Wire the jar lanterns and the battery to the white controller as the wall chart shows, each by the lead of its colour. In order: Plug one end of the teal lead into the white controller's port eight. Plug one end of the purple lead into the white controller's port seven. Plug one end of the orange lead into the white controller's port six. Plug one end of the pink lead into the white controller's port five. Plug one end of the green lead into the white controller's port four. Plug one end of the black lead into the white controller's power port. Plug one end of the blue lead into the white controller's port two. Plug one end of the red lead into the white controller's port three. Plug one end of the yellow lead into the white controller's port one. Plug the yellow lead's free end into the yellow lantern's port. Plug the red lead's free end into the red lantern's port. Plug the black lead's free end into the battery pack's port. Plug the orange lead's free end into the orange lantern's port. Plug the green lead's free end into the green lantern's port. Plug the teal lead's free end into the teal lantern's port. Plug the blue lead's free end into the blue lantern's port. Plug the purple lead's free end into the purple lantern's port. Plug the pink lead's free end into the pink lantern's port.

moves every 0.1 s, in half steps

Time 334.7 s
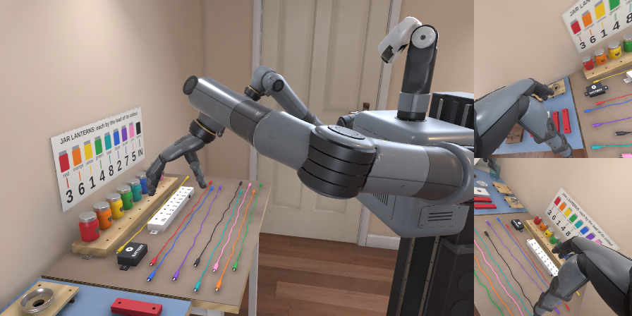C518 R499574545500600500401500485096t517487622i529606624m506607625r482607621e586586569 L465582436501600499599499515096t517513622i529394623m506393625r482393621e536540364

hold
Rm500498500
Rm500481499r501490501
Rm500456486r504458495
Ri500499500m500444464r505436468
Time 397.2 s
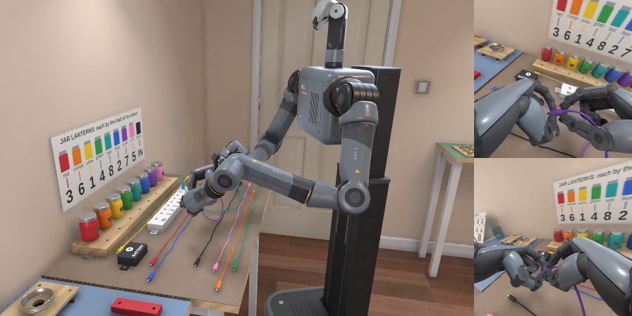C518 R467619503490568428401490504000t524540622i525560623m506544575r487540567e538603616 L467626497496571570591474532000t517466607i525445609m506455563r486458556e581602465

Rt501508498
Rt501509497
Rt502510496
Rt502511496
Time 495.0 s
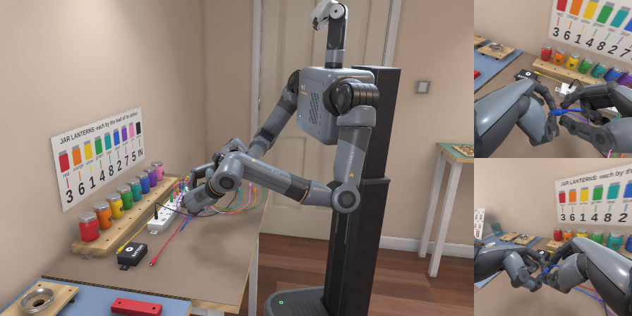C518 R468618503491572431400491503000t524537623i525560623m506544575r487540566e531600618 L468626497496570571591473531000t516466607i525445609m506455563r486458556e579608480

Rt501509498i499494498
Rt501509498i499494498
Rt501509498
Rt502510497
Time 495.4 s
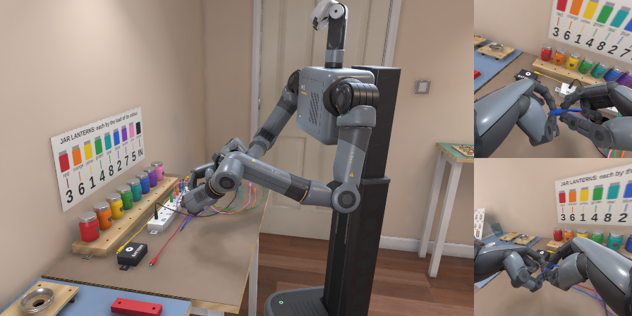C518 R468618503491572431400491503000t524540622i525559623m506544575r487540566e531600618 L467626497496570571591473532000t516466607i525445609m506455563r486458556e579608480

Rt502513495
Rt502513494
Rt502513494
Rt502513494
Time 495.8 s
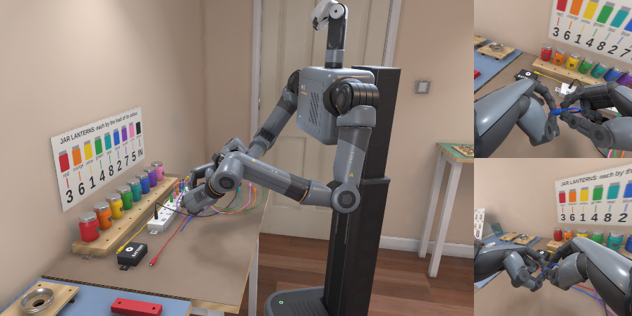C518 R468618503491572431400491503000t525543621i525561623m506544575r487540566e531600618 L467626497496570571591473532000t517466607i525445609m506455563r486458556e579608480

hold
Lt502494497i499506496
Lt501498499i500502499
Lt500501500i500499500
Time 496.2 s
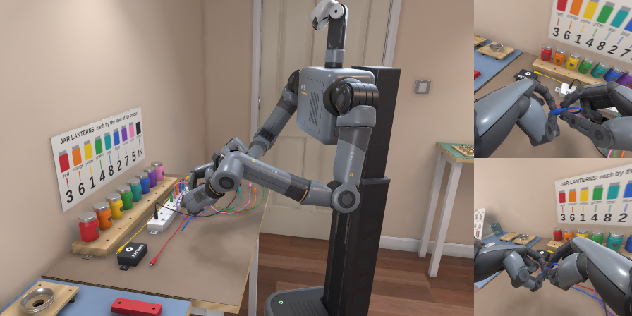C518 R468618503491572431400491503000t525543621i525561623m506544575r487540566e531600618 L467626497496571571591473532000t517466607i525444609m506455563r486458556e579608480

Li500499500
Lt500502500i500499500
Lt500503500i500498499
Lt500506501i501494499m500500501r500500501
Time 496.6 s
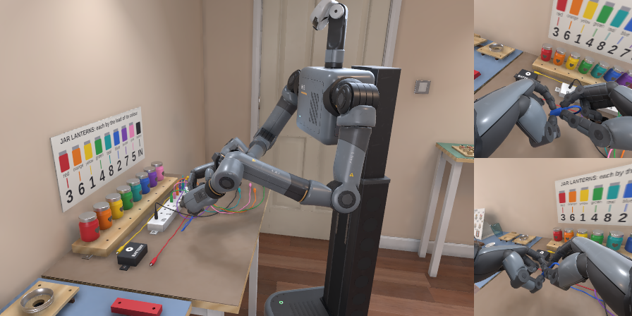C518 R468618503491572431400491503000t525543621i525562623m506544575r487540566e531600618 L468626497496571571591473532004t517469607i525442609m506455563r486458556e579608480

Lt500505500m500501505r500501505
Lt500502500m500502507r500503506
Lt500499500m500502507r500502507
Lm500500506r500501505
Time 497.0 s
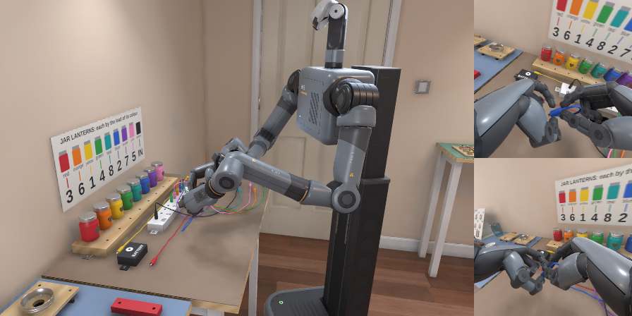C518 R468618503491572431400491503000t525544621i525562623m506544575r487540566e531600618 L468626497496571571591473532008t517472608i525437609m506457570r487460563e579608480

Lm500499505r500500504
hold
Lm500500502
L500498498r500500501
L500496486
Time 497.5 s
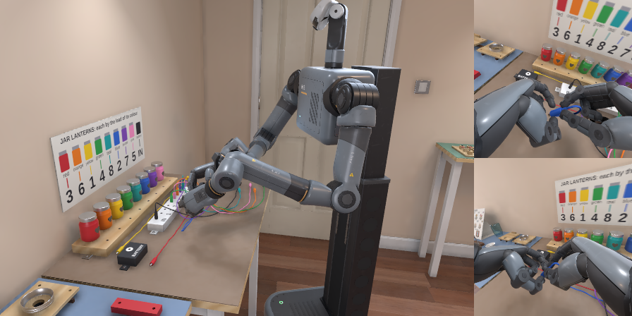C518 R468618503491572431400491503000t525544621i525562623m506544575r487540566e531600618 L468626497496571571591473532008t517471608i525437609m506456575r487460566e579608480

L498492469
L493490451496502499500
R498498502 L487488438490504501500
R489490508506500499500 L475490432480506501500
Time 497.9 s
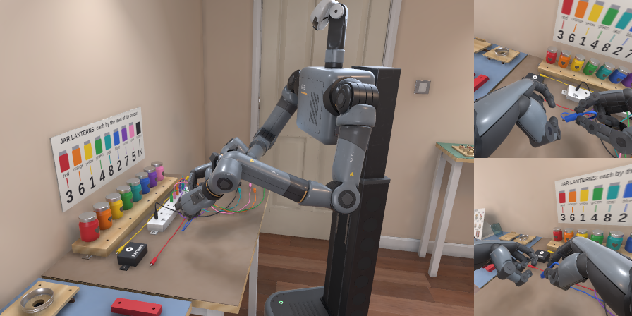C518 R468618503491572431400491503000t525544621i525562623m506544575r487540566e531600618 L466624487497573568592475531008t517471608i525437609m506456575r487460567e577606475

R479478519514500498500 L467494435471508502500
R463470533525500497500 L460498438467508503500
R449472547531502498500 L456504443467508503500
R440478556535502499500e444454512 L451510449467510503500
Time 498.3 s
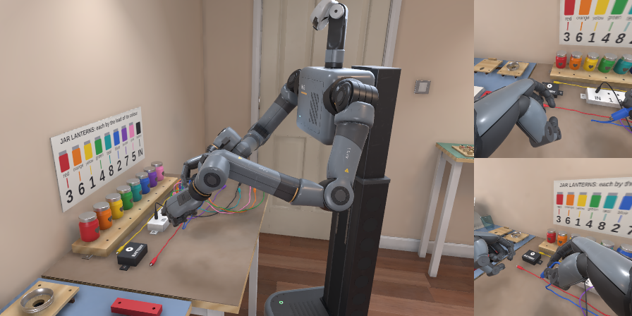C518 R460613510492582443400492503000t525544621i525562623m506544575r487540566e523594619 L458624473499586550594483530008t517471608i525437609m506456575r487460567e568600467

R437488560537502497500e446450511 L448516450465510503500
R433498561539502497500 L446522456465508503500
R435508559539500497500 L445528460467508503500
R437520558539502497500 L448536464467510503500
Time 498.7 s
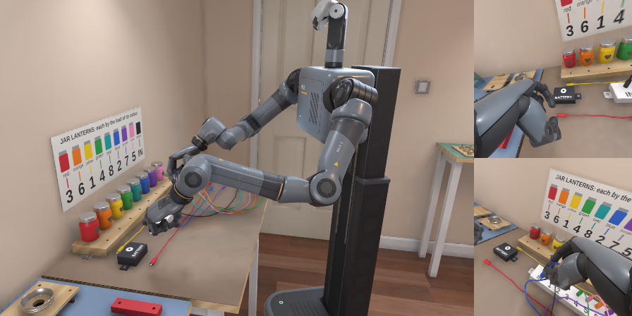C518 R446613524493594468400493502000t525544621i525562623m506544575r487540566e513584621 L446629462501596528596491526008t517471608i525437609m506456575r487460567e558594464

R440530556537502497500 L452542471467510503500
R447540547535502497500 L460546480469508504500
R456548538531502498500 L473544488473506502500
R472548526524500499500 L486538496481504503500
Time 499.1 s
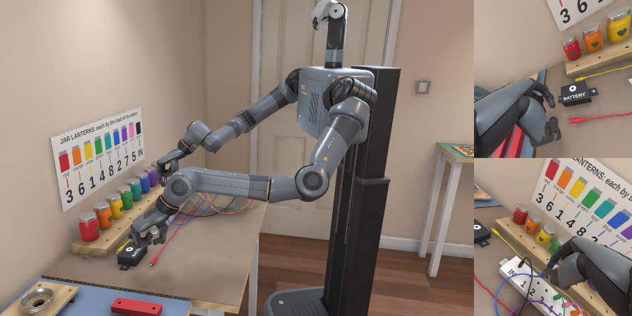C518 R435621535495600493400495502000t525544621i525562623m506544575r487540566e508580617 L438639456501600506598498520008t517471608i525437609m506456575r487460567e551591465

R483546518514500500500e494496487 L494528501488502502500
R493538509506500501500 L500516502494502501500
R497530504
R500520502
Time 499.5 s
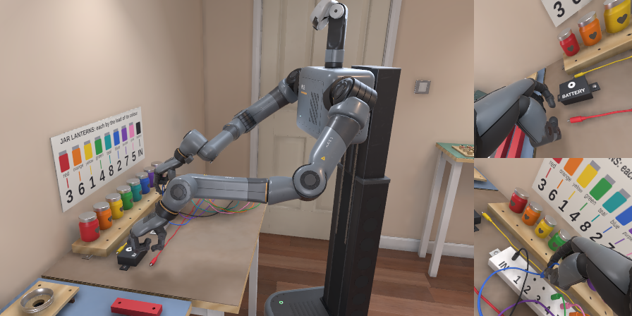C518 R432630538495600500400495501000t525544621i525562623m506544575r487540566e508580615 L437642456500600500598500519008t517471608i525437609m506456575r487460567e550591466

R500508500
hold
hold
hold
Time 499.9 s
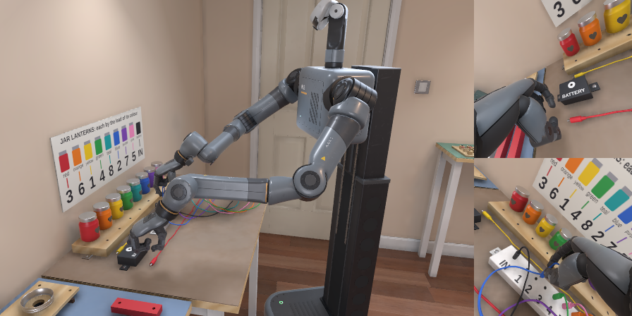C518 R432631538495600500400495501000t525544621i525562623m506544575r487540566e508580615 L437642456500600500598500519008t517471608i525437609m506456575r487460567e550591466

hold
hold
R500502500
R504508499499500506500
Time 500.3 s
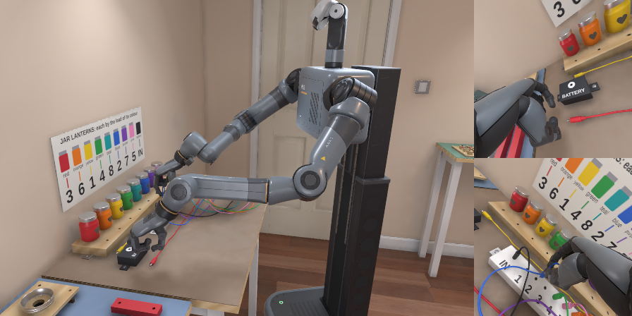C518 R432631538495600500400495501000t525544621i525562623m506544575r487540566e508580615 L437642456500600500598500519008t517471608i525437609m506456575r487460567e550591466

R510514497496500512500
R510516499496500514500
R506516499497500510500
R500512500499500506500
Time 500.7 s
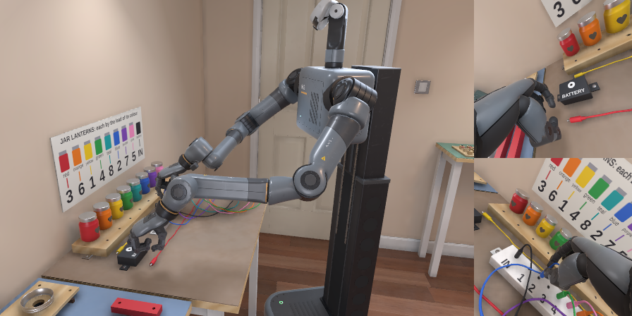C518 R433634537487599498401487501000t525544621i525562623m506544575r487540566e511583617 L437642456500600500598500519008t517471608i525437609m506456575r487460567e550591466

R496512501
R496510501
R498508502
R497506504
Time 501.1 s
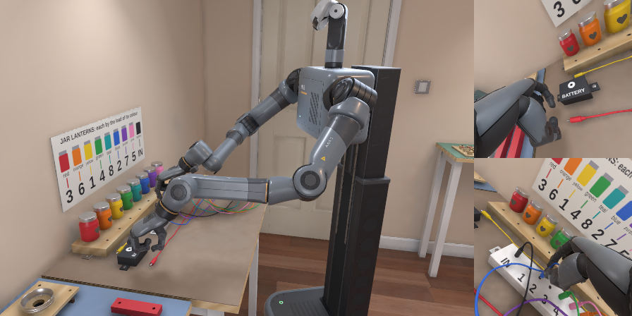C518 R432636538486599498401486501000t525544621i525562623m506544575r487540566e511583616 L437643456500600500598500519008t517471608i525437609m506456575r487460567e550591466

R497506504
R500510502
R502512502
R502514502
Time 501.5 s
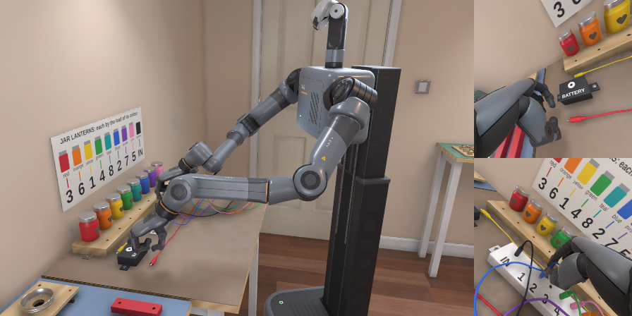C518 R432638538486599497401486501000t526544621i525562623m506544575r487540566e511584616 L437642456500600500598500519008t517471608i525437609m506456575r487460567e550591466

R502516502
hold
hold
hold
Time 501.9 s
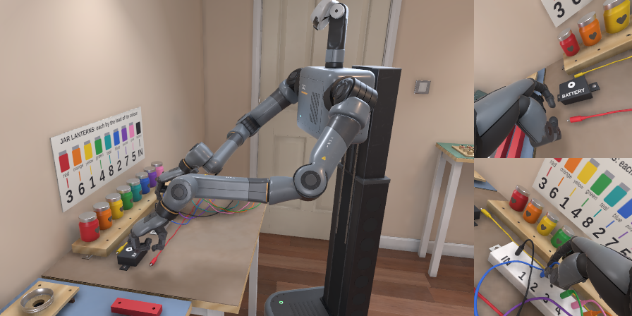C518 R432638538485599497401485501000t526545620i525563624m506544575r487540566e512584616 L437642456500600500598500519008t517471608i525437609m506456575r487460567e550591466

R501512504
R503514505
R503520505
R503524505
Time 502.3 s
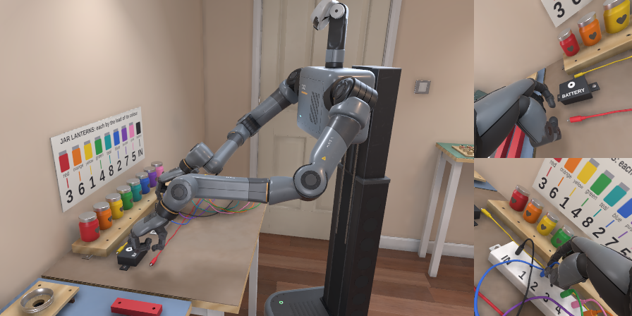C518 R433639538485599497401485501000t526546620i525564624m506544575r487540566e512584616 L437642456500600500598500519008t517471608i525437609m506456575r487460567e550591466

R501526504t500509496
R501528504t499506498
R500522502t498506498
Rt497506498
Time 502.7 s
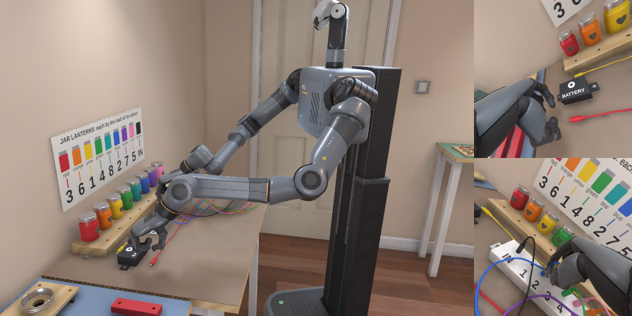C518 R433640538484599497401484501000t525546620i525564624m506544575r487540566e512585616 L438642456500600500598500519008t517471608i525437609m506456575r487460567e550591466

R499510504t497507497
R499502504e495494505
R499500504
hold
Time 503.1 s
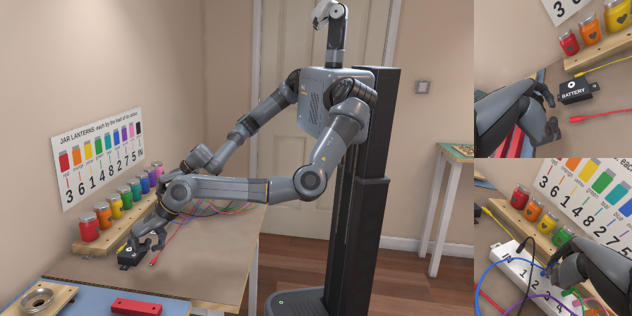C518 R433639538485599497401485501000t524545620i525563624m506544575r487540566e512584617 L437643456500600500598500519008t517471608i525437609m506456575r487460567e550591466

Rt503507497
Rt504507497
Rt502489504i500503500
Rt503492502
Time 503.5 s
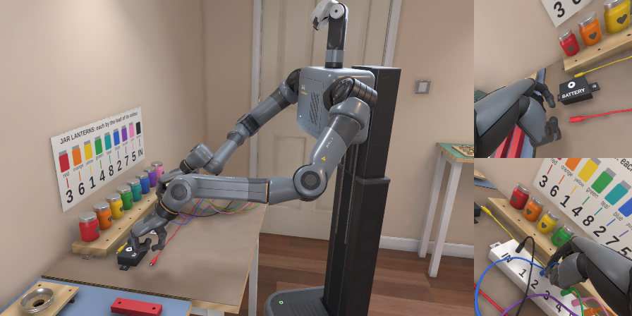C518 R433639539486599498401486501000t526544621i525563624m506544575r487540566e511584617 L437642456500600500598500519008t517471608i525437609m506456575r487460567e550591466

Rt503492501
Rt501495500i500503500
Rt498494500
Rt496491501
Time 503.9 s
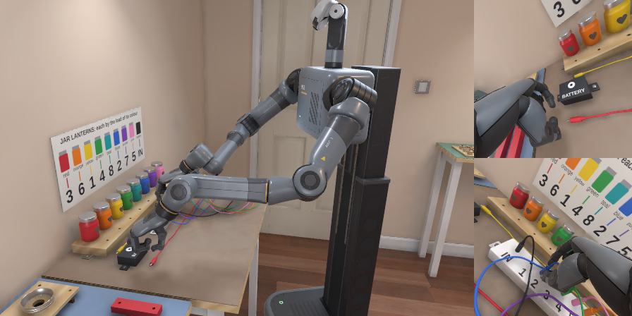C518 R433640539486599498401486502004t528535622i525567624m506544575r487540566e512584617 L437642456500600500598500519008t517471608i525437609m506456575r487460567e550591466

Rt496490502i500499501
hold
Rt499496501
hold
hold
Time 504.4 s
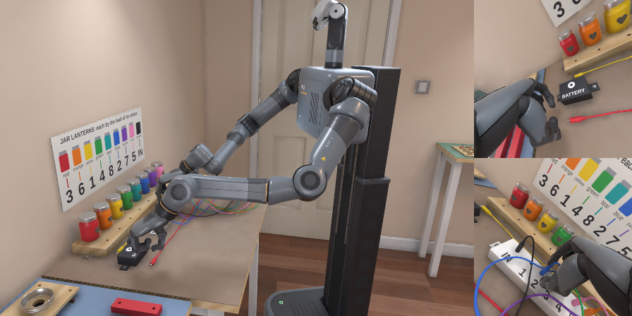C518 R433640539486599498401486501013t524526624i525566625m506544575r487540566e512584617 L437642456500600500598500519008t517471608i525437609m506456575r487460567e550591466

R500484500 L506508527499506496500i500501500
R500464500 L512516556499514490500t501497499i500503499m500500499r500500499
R500446500 L515518579500520486500t501499500i500501500m500500501r500499500
R500436500 L516516587500522486500t501496499i500503499m500500499r500500499
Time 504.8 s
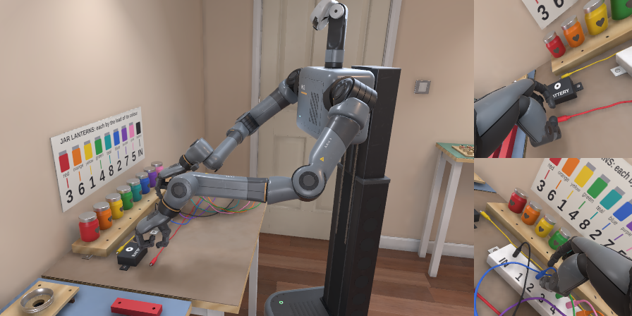C518 R433635539486599498401486501013t524525624i525566625m506544575r487540566e511583618 L439645464505600500599495512006t517470607i525438608m506456574r487460566e550592468

R500436500 L518520587500522484500t500500501i500499501m500500501r500500501
R500448500e489482508 L517526577500520484500t499500500
R500472500e491486505 L512530558500518488500
L506534541501514490500t500501500
